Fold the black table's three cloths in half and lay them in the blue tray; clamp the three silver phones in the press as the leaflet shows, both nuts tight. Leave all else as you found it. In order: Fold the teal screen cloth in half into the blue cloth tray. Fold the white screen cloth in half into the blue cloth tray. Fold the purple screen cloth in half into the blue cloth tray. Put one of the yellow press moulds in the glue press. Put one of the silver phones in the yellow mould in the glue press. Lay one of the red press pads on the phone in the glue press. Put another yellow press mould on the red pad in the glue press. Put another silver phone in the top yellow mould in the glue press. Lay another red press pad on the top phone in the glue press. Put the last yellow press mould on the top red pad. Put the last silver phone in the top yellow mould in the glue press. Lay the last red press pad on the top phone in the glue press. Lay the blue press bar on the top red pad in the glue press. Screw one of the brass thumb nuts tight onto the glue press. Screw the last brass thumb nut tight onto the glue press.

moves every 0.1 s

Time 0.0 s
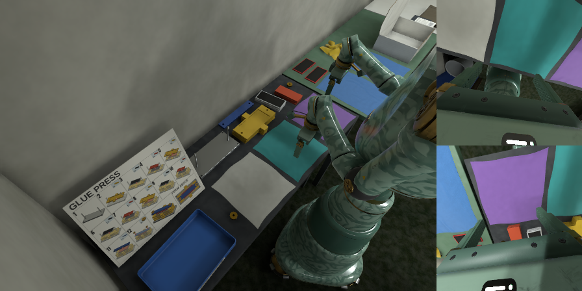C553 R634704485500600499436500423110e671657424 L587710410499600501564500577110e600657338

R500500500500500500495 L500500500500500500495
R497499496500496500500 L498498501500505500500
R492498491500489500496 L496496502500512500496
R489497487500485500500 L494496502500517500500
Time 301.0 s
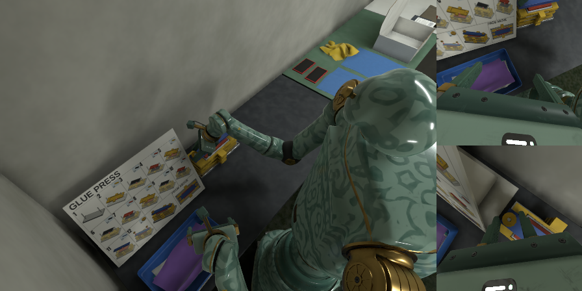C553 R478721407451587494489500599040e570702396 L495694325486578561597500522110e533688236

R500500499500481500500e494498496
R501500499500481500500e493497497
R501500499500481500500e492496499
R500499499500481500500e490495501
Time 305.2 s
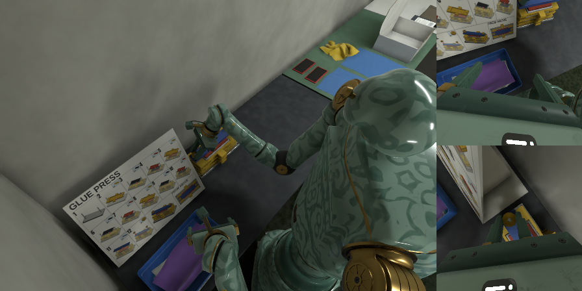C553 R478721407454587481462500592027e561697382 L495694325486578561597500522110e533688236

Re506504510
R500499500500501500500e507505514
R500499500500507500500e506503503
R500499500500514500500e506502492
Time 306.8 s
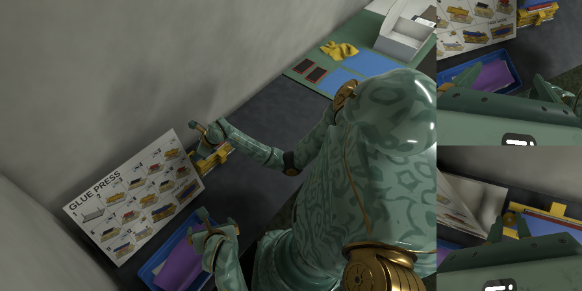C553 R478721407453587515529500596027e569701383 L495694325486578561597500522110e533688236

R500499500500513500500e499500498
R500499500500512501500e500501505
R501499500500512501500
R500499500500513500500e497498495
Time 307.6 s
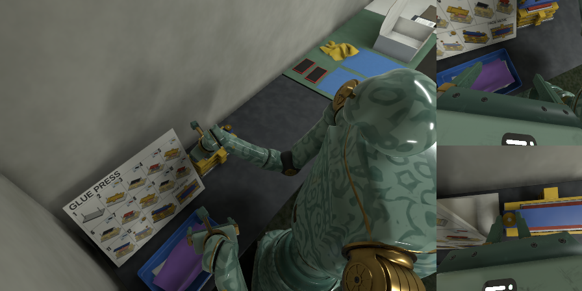C553 R478721408460587530560500580027e566700383 L495694325486578561597500522110e533688236

hold
R500499499500501500513
hold
hold
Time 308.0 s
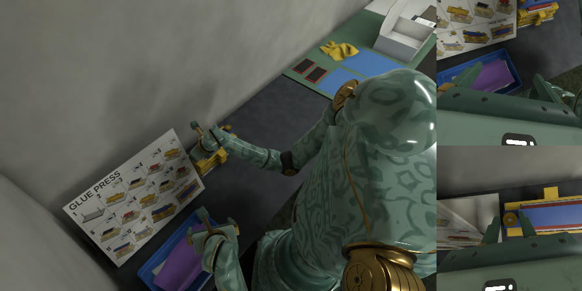C553 R478721407461587530560500580040e566700383 L495694325486578561597500522110e533688236

hold
R501500501500496500500
R501500500500489500500
R500500499500483500500e507504515
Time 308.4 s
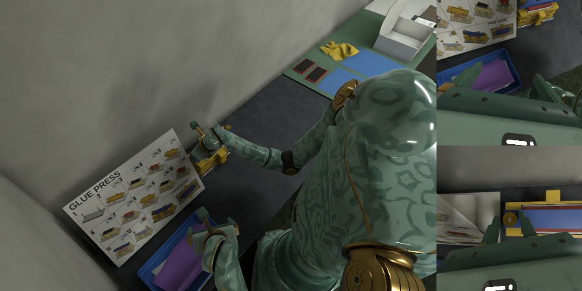C553 R478721407458587525551500586040e567701384 L495694325486578561597500522110e533688236

R500500500500481500500
R500500500500481500500
R500499500499481500500
R501499499499481500500
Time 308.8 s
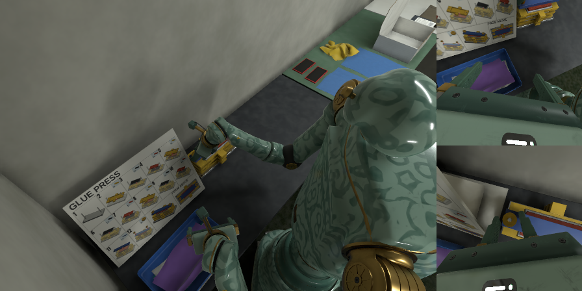C553 R478721407452587512523500597040e570702391 L495694325486578561597500522110e533688236

R501500499500481500500
R500500499500481500500
R500499500500481500500e499499505
R500499500500481500500e497499496
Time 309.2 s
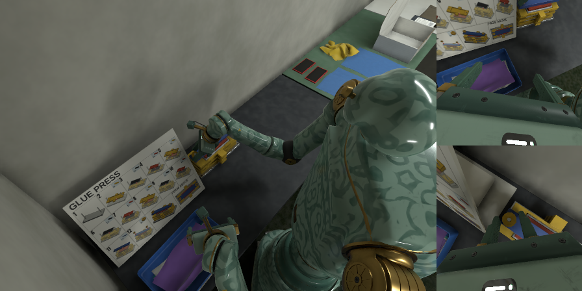C553 R478721407451587497494500600040e570702396 L495694325486578561597500522110e533688236

R500500499499481500500e495498495
R501500499500481500500e493497496
R501500499500481500500e492497497
R501499500500481500500e491496500
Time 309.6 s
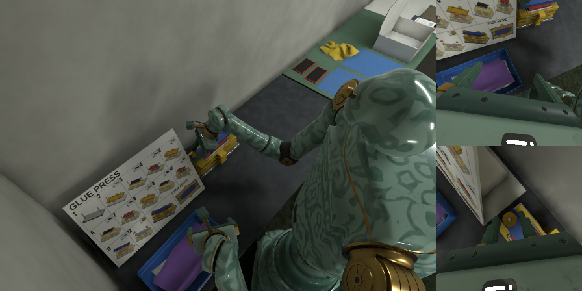C553 R478721407454587483465500594040e567701395 L495694325486578561597500522110e533688236

R500499500500481500500e490495501
R501500499500481500500e489494502
R501499499500481500500e489494503
R501499500500481500500e488493504
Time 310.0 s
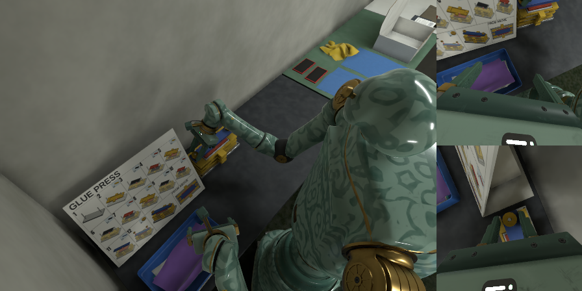C553 R478721406461587470439500579040e563698396 L495694325486578561597500522110e533688236

R500500500500481500500e487492505
R500500499501481500500e488492506
R501500499501481500500e488492507
R501499500500481500500e487491507
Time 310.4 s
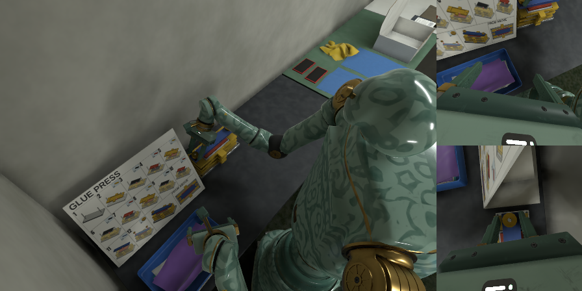C553 R478721406471587460418500558040e558695398 L495694325486578561597500522110e533688236

R501499500500481499500e487490507
R501499500500484499500e489491506
R501499500500492500500
hold
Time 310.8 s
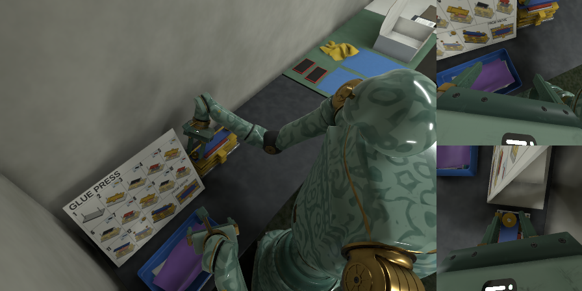C553 R479721406479587455409500542040e553691401 L495694325486578561597500522110e533688236

R501500500
hold
hold
R500500500500500500476
hold
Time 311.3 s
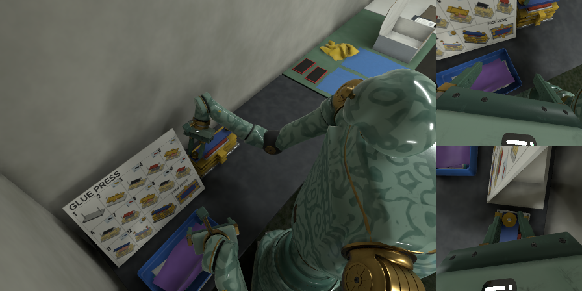C553 R479721406479587455409500542029e553692401 L495694325486578561597500522110e533688236

hold
hold
hold
Re503500506
Re505500513
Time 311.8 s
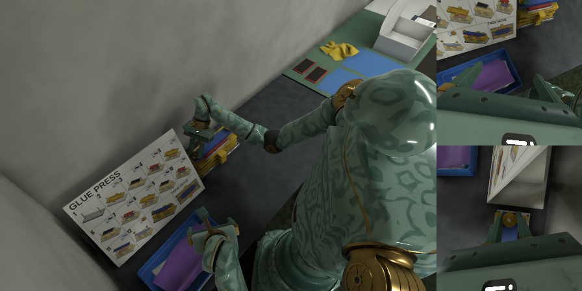C553 R479721406479587455409500543028e554692402 L495694325486578561597500522110e533688236

Re506501516
Re506501514
R500499500500505500500
R500499500500510500500
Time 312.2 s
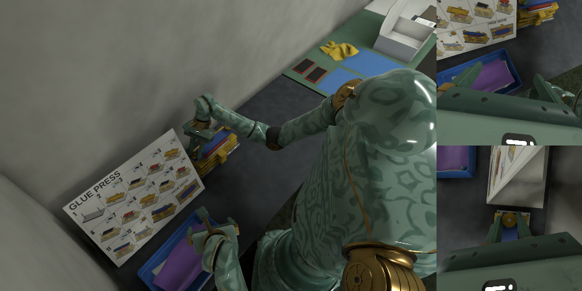C553 R479721406477587456412501547028e556692406 L495694325486578561597500522110e533688236

R500499500500513500500
R500499500500513500500
R500499500500512500500
R500499500500512501500
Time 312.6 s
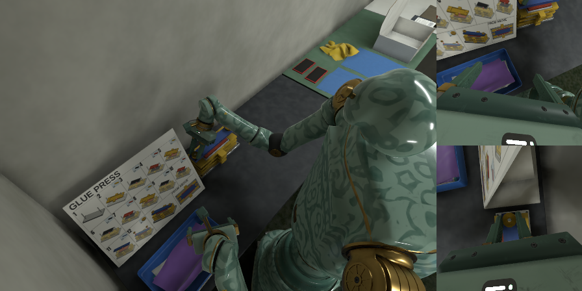C553 R478721406469587461423501563027e558695400 L495694325486578561597500522110e533688236

R500499500500513501500
R500499500500513500500
R500499500500513500500
R500499500500513500500
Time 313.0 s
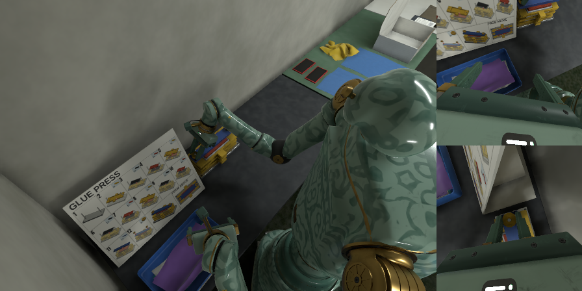C553 R478721406462587468437501577027e560697394 L495694325486578561597500522110e533688236

R500499501500513500500
R501499501500513500500
R501499501500513500500
R501499500500513500500
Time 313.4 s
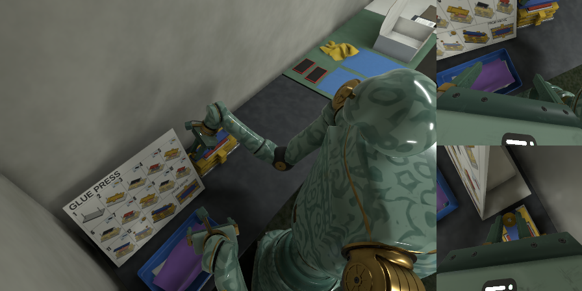C553 R478721406457587477453500588027e561698387 L495694325486578561597500522110e533688236

R501499500500512500500
R501499500500508500500
Re503502502
R501499500e506504512
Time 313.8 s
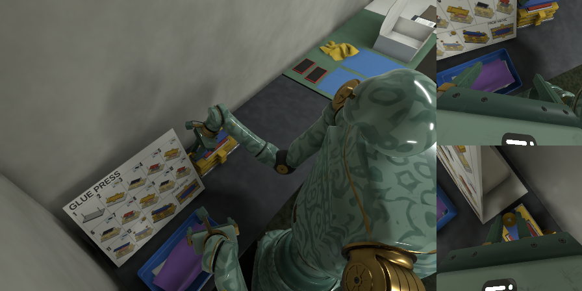C553 R478721407455587481462501593027e562698383 L495694325486578561597500522110e533688236

R501499500500501501500e507504512
R501499500500508500500e506503499
R501499501500515500500e506503492
R501499501500516500500e507504495
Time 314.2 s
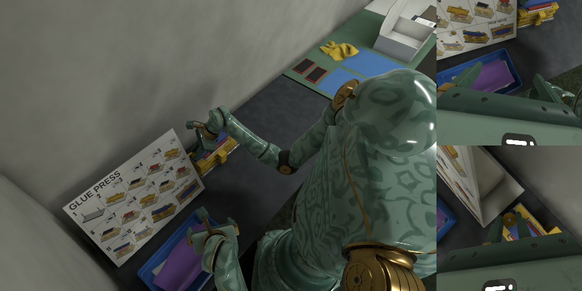C553 R478721407452587488476500597027e564699384 L495694325486578561597500522110e533688236

R501499500500514500500e507503499
R501499500500513500500e506503500
R501499500500513500500e506503501
R501499500500513500500e505503501
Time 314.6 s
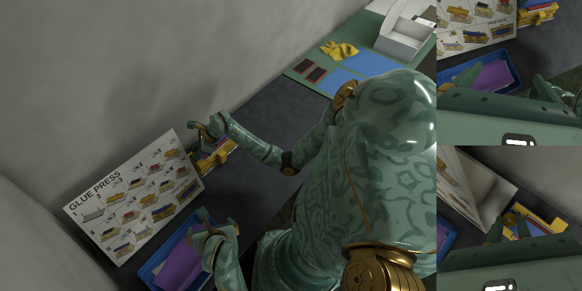C553 R478721407450587498497500600027e567701384 L495694325486578561597500522110e533688236

R501499500500513500500
R501499500500513500500e503501497
R501499500500513500500e504501503
R501499500500512500500e503501505
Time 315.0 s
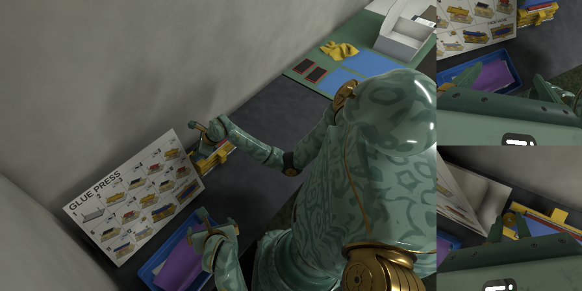C553 R478721407451587508516500599027e568701383 L495694325486578561597500522110e533688236

R501499500500512500500e502501504
R501499500500513500500
R501499500500513500500e498499493
R501499500500513500500e499500499
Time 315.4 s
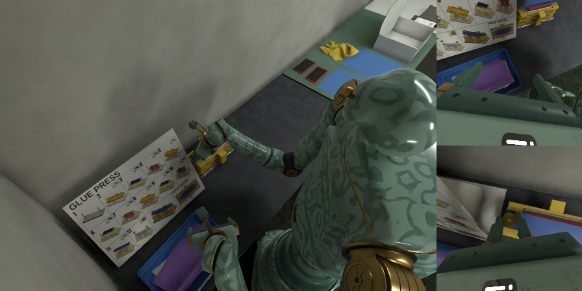C553 R478721407454587517535500594027e568701382 L495694325486578561597500522110e534688236

R501499500500513500500e499500503
R501499500500514500500
R501499500500514500500e496498495
R501499500500513500500e497499501
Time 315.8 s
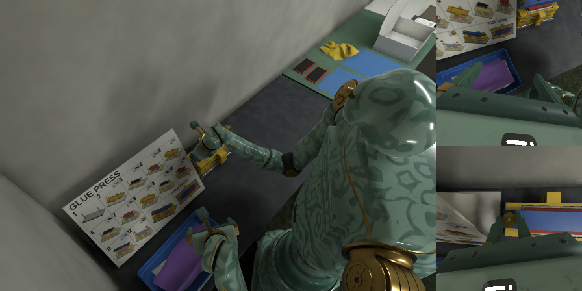C553 R478721408458587526553500585027e567701382 L495694325486578561597500522110e533688236

R501499499500512500500e497499506
hold
R500499499500502500500
hold
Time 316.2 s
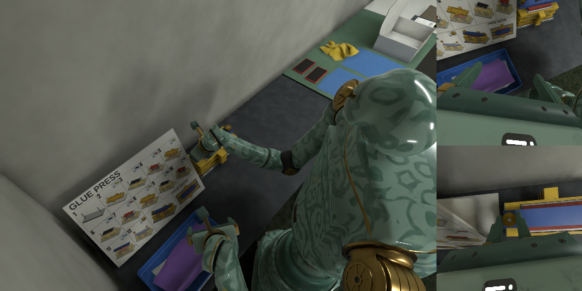C553 R478721408460587530559500580027e567700384 L495694325486578561597500522110e533688236

hold
R501499499500501500513
hold
hold
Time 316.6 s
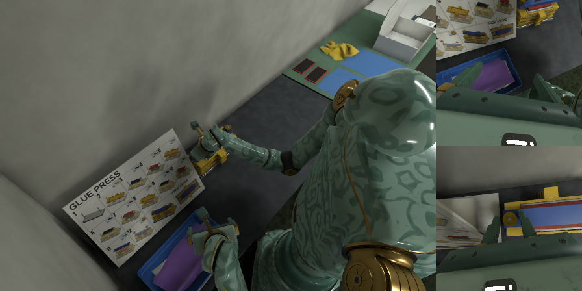C553 R478721407460587530560500580040e566700384 L495694325486578561597500522110e533688236

hold
R500500501500498500500
R500500500500491500500
R500500500500484500500
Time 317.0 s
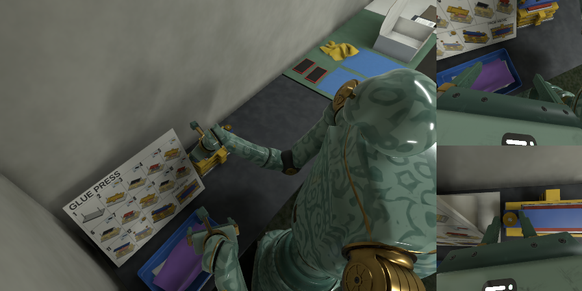C553 R478721407458587526552500585040e567701385 L495694325486578561597500522110e533688236

R500499500500481500500
R500499499500481500500
R500499499500481500500
R500499500500481500500
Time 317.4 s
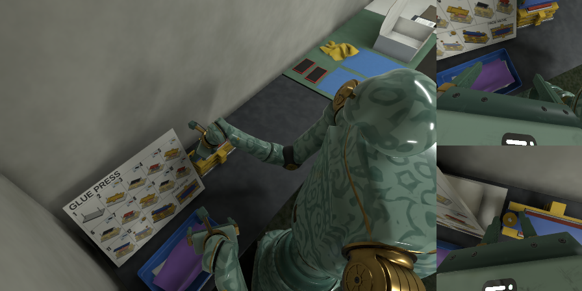C553 R478721407452587513525499597040e570702391 L495694325486578561597500522110e533688236

R501500500499481500500
R501500500499481500500
R500500499500481500500e500499509
R500499499500481500500e497499499
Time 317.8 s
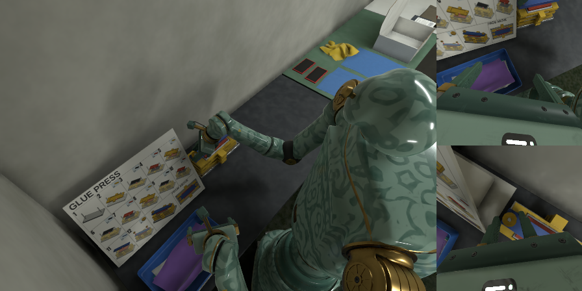C553 R478721407451587498495500600040e570702396 L495694325486578561597500522110e533688236

R500499499500481500500e495498495
R500500499500481500500e494498496
R501500499500481500500e492497498
R501500500500481500500e491496499
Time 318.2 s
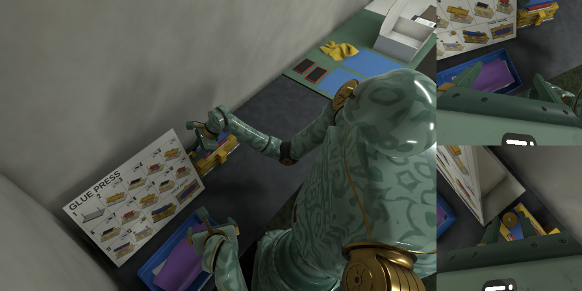C553 R478721407453587483466500594040e568701395 L495694325486578561597500522110e533688236

R500499500500481500500e490495500
R501500499500481500500e489494502
R501499499500481500500e489494503
R501499500500481500500e488493504
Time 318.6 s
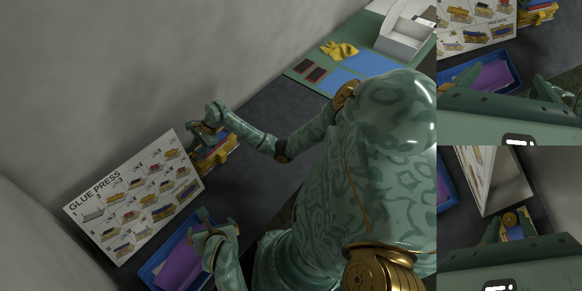C553 R478721406460587470440500580040e563699396 L495694325486578561597500522110e533688236

R501499500500481500500e488492505
R501500499500481500500e488492506
R501500499501481500500e487492506
R501499500501481500500e487491507
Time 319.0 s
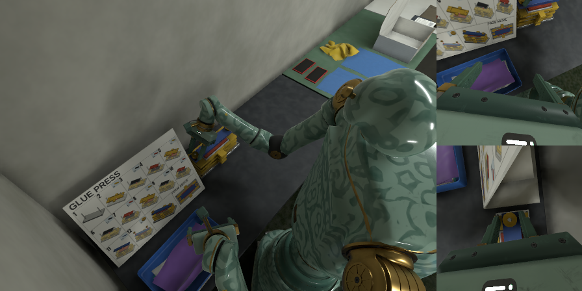C553 R479721406470587460420500559040e558695398 L495694325486578561597500522110e533688236

R501499500500481500500e487490508
R501500500500483500500e488490507
R500500500500490500500
R500499500
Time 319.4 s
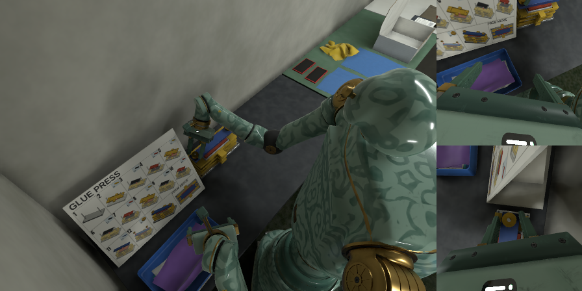C553 R479721406479587455409500542040e553691401 L495694325486578561597500522110e534688236

hold
hold
R501500500500500500476
hold
hold
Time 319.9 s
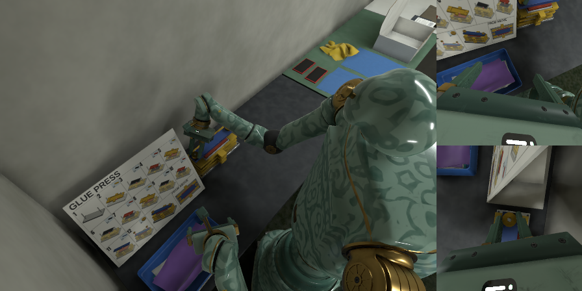C553 R479721406479587455409500542028e553691401 L495694325486578561597500522110e534688236

hold
hold
Re501501504
R500499499e503501508
R500499499500502500500e504502507
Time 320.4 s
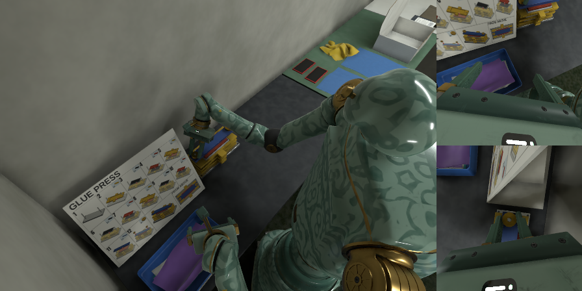C553 R479721406479587455410500543028e554692403 L495694325486578561597500522110e533688236

R500499500500509500500
R500499500500515500500
R500499500500517500500
R500499501500518500500
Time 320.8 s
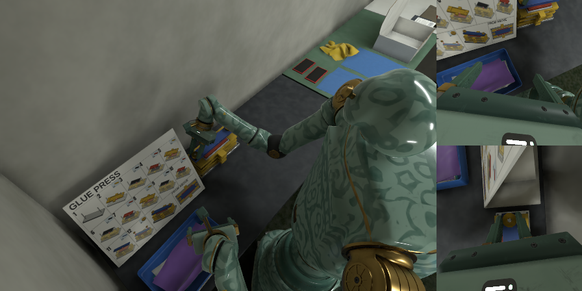C553 R478721406470587461421500561027e557694398 L495694325486578561597500522110e533688236

R500499501500518500500
R501499501500518500500
R501499501500519500500
R501499501500519500500
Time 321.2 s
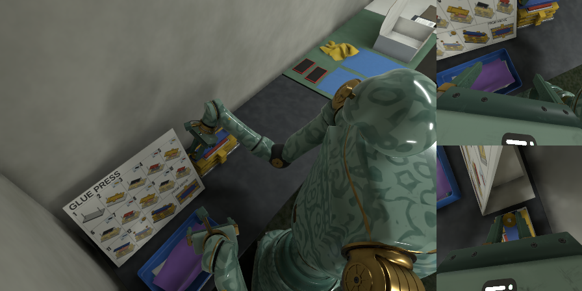C553 R478721406460587470440500580027e558696389 L495694325486578561597500522110e533688236

R501499501500519500500
R501499501500517500500e506502484
R501499501500510500500
hold
